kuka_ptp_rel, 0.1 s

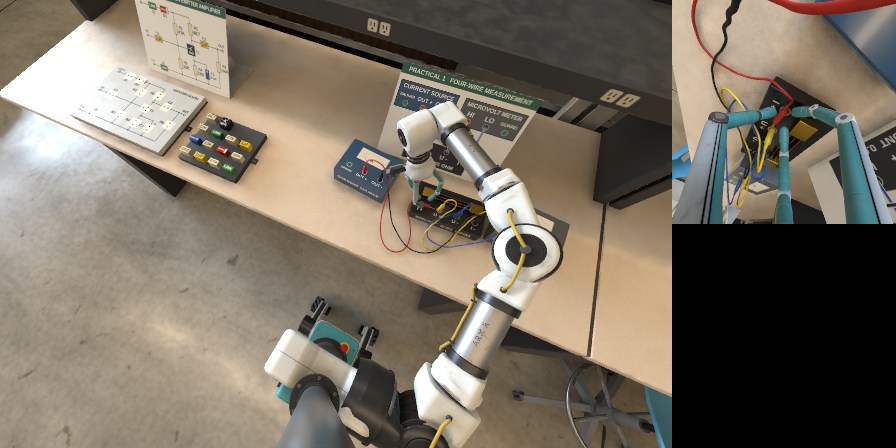R joints 122 7 -116 62 -73 99 -136, 637 -42 63, -1 -37 -93, 100 6 -3, 28, tips 0 -20 200, 17 10 200, -18 10 199. Torso joints 235. Base. Camera 159 23 851, 31 18 -93, 48 -88 0

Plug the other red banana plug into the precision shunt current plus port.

PTP_REL {A1 -0.18, A2 0.03, A3 -0.01, A4 0.14, A5 -0.11, A6 -0.17, A7 0.15}
GRIP(21.6)
SET_thumb({thumb_x 0.0, thumb_y 2.5, thumb_z 0.0})
SET_index({index_x -2.0, index_y -1.6, index_z 0.0})
SET_middle({middle_x 2.0, middle_y -1.1, middle_z 0.0})
